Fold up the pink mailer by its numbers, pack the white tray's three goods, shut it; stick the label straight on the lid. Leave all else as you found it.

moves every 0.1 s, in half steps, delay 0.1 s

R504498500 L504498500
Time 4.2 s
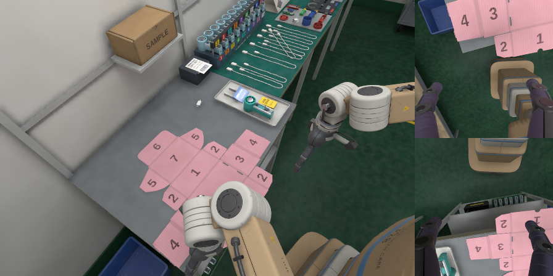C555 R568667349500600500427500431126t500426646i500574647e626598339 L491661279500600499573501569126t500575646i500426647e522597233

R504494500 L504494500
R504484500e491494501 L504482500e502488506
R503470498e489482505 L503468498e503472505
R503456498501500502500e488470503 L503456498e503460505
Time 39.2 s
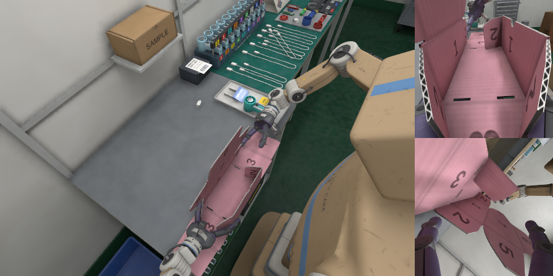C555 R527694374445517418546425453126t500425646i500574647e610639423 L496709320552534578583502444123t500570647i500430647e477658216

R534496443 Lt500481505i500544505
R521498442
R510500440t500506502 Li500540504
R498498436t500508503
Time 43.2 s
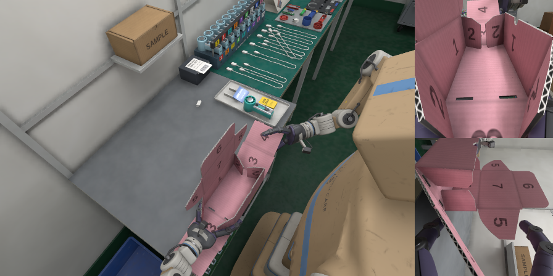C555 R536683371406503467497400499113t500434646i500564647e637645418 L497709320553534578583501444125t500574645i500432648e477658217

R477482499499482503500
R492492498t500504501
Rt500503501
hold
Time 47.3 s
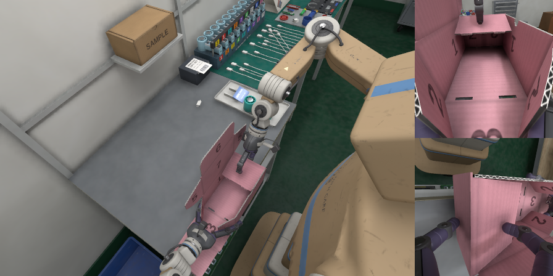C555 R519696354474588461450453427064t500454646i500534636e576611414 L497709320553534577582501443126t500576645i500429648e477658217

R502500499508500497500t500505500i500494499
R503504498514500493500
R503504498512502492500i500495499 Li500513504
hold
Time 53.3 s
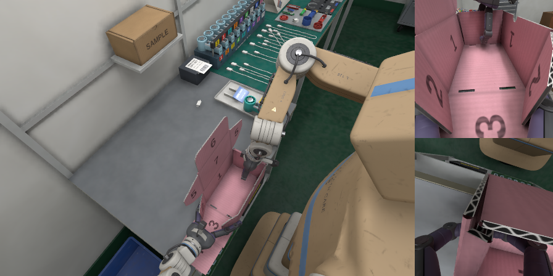C555 R521709360486598515466510407015t500477631i500509626e551607385 L496710320553534577582501443126t500577645i500432648e477658217

hold
Rt500506498i500493498 Li500503502
Lt500495502
Rt500507498
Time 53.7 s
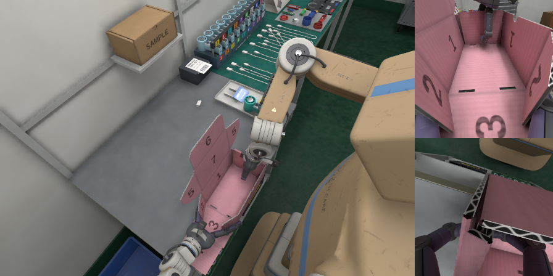C555 R521710360486598516466510407014t500476631i500507627e551607385 L496710320553534577582501443126t500577645i500430648e477658217

Rt500508497i500493496 Li500504501
Rt500509497i500491495
Rt500510496i500490493
Rt500511496i500488492
Rt500511496i500487491
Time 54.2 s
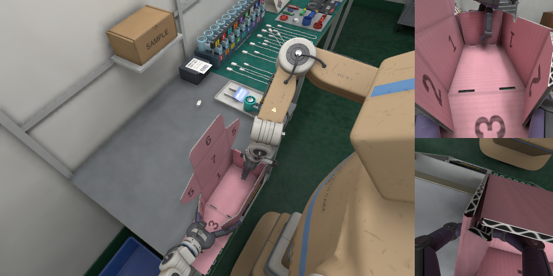C555 R521710360486598516466510407013t500477632i500506627e551607385 L496710320553534577582501443126t500577645i500430648e477658217

Rt500511496i500488491
Ri500489491 Li500503501
Rt500513495i500487490
hold
Ri500486489
Rt500511496i500487490
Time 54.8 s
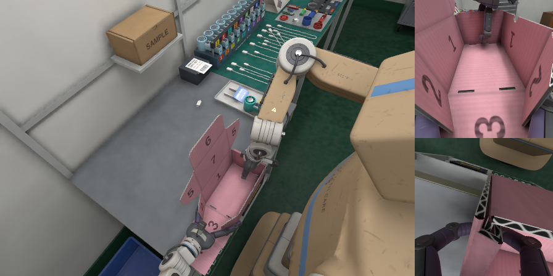C555 R521710360486598516465510407006t500480633i500503626e551607385 L496710319553534577582501443126t500577645i500430648e477658217

Lt500495502
Rt500510495i500488491
Rt500510495i500489492
Rt500509496i500490493
R502498499495496503500t500508496i500492495 Lt500499499i500497498
R503500501485490510500t500507496i500493496 Li500494497
R504504499483490511500i500494496 Lt500499500i500493496
R506508501492494506500i500495497 Lt500498501i500493496
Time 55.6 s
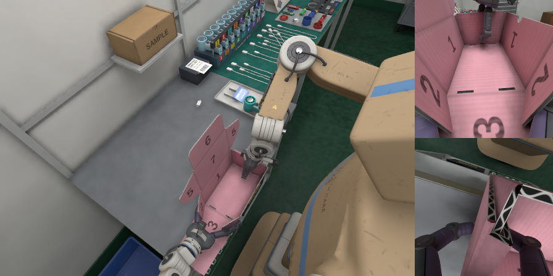C555 R521710360482598511468505405007t500480633i500503627e554607389 L496710319553534577582501443126t500577644i500427646e477658217

R504512499t500506497 Lt500497502i500494497
R503518498i500495498 L503498501500498500500t500496502
R502518499 L505498504500496500500t500496502
R502516499t500505498 L506498505t500496502
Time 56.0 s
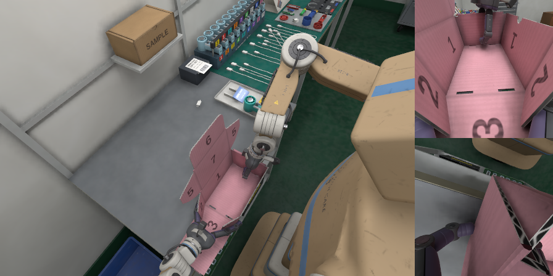C555 R521712360480598507470501405007t500480631i500504626e555609392 L496710320553534578582501443126t500577645i500419643e477658217

R502520499t500506497i500497501 L506498505500496500500
R502522499 L506498505500496500500
R502522499 L506498505t500497501i500501501
L503498505498498501500
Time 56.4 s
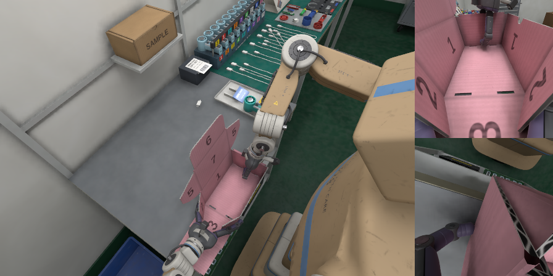C555 R521712360480598507470501405007t500480631i500504628e555610393 L497710320551534579584501445126t500575645i500419642e478659216

L503496505t500499500i500502501
R502522499 L502496503500498500500
Li500502501
Lt500499500
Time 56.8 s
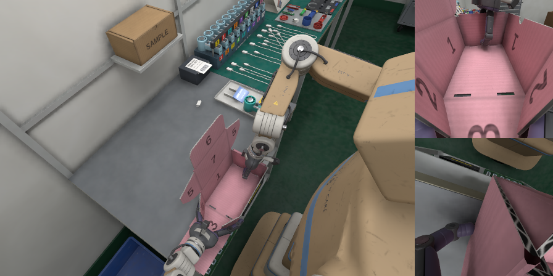C555 R521712360480598507470501404007t500480631i500504629e555610393 L498710321551534579584501446126t500575645i500420643e478659216

hold
Lt500491504i500512505
Lt500483506i500526507
Lt500477506i500533507
Lt500483505i500523506
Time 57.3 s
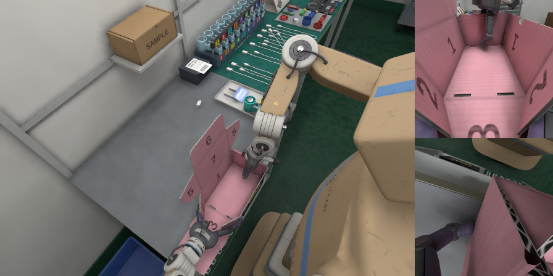C555 R521712360481598507470501405007t500480631i500504629e555610392 L498710320550534579584501446126t500574646i500425645e478659216

Lt500489504i500513504
Lt500493503i500507503
Lt500495502i500503502
Lt500496501i500501500
Lt500497501i500501500
Lt500498501i500501500
Lt500495502i500503501
Lt500487504i500514505
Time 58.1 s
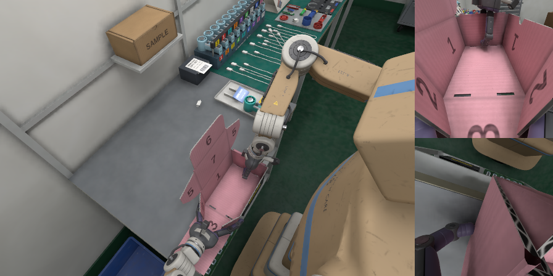C555 R521712360481598507470501405007t500480631i500504629e555610393 L498710321551534579584501446126t500575646i500424645e478659216

Lt500478506i500527507
Lt500480505
Lt500486504i500519505
L502498503t500491503i500513504
Lt500494502i500509503
Lt500495502i500505502
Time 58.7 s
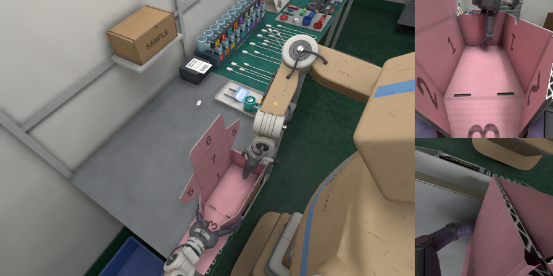C555 R521712360481598507470501405007t500480631i500504629e555610392 L498710321551534579584501446126t500572646i500426645e478659216

Lt500496501i500503501
Lt500497501i500501501
Lt500498501i500501501
Li500501500
Lt500495502i500505502
Lt500486504i500516505
R502518499 Lt500483505i500522506
R502512499 Lt500489503i500514504
R502506499 Lt500494502i500507503
R502502499 Lt500496502i500503502
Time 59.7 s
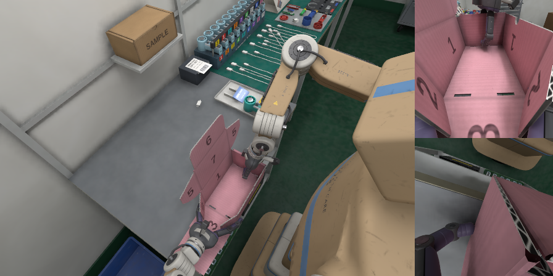C555 R521712360481598507470501404007t500480631i500504629e555610393 L498710321551534579584501446126t500572646i500426645e478659216

R502500499 Lt500498501i500500501
R502500499 Lt500498501i500499500
L506498501t500496502i500502501
R502500499 Lt500490504i500512504
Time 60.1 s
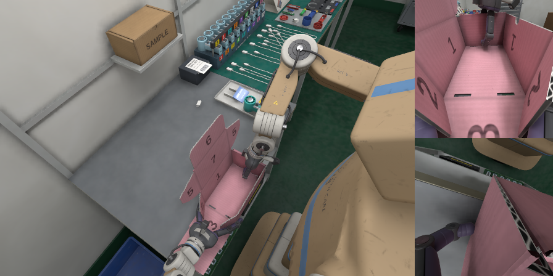C555 R521712360480598507470501405007t500480631i500504629e555609393 L497710321551534579584501446126t500574646i500423645e478659216

Lt500483505i500523506
Lt500480505i500528507
Lt500483504i500524506
Lt500489503i500515505
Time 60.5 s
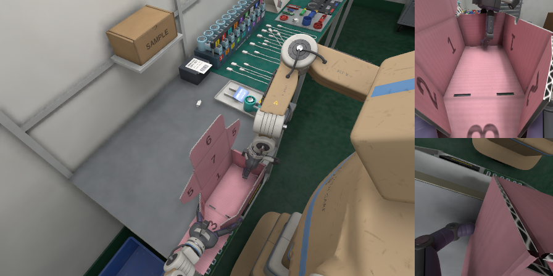C555 R521712360480598507470501405007t500480631i500504629e555609393 L498710321551534579584501446126t500571647i500425645e478659216

Lt500494502i500509503
Lt500497501i500505502
Lt500498501i500502501
R502498499 Lt500492503i500511504
Lt500482504i500525506
R502496499 Lt500475505i500535507
Ri500498498 Li500535507
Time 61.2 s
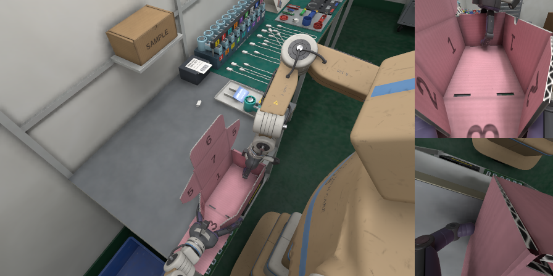C555 R521712360480598507470501405007t500480631i500504629e555609393 L498710321550534579584501446126t500571647i500425645e478659216

R502496499t500505497 Lt500472503i500541507
Lt500472503i500539507
Lt500473503
Ri500497498
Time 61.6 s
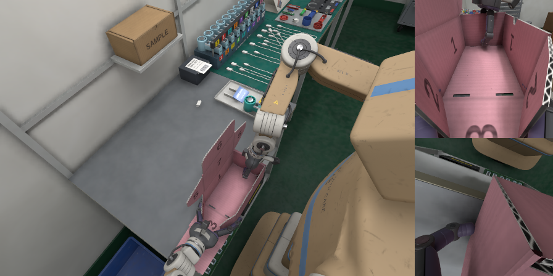C555 R521711360480598507470501404007t500480631i500504629e555609393 L498710321550534579584501446125t500569647i500427646e478659216

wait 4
Lt500487503i500520506
Lt500501500i500500501
Lt500502500i500498500
Lt500503500i500498499
hold
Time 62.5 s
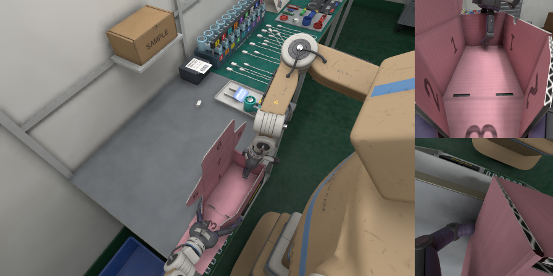C555 R521711360480598507470500404007t500480631i500504629e555609393 L498710321550534580584501446126t500571646i500424645e479659216

hold
R502500499i500496498
R502502499t500504498i500498499
R502506499i500499499 Lt500499501
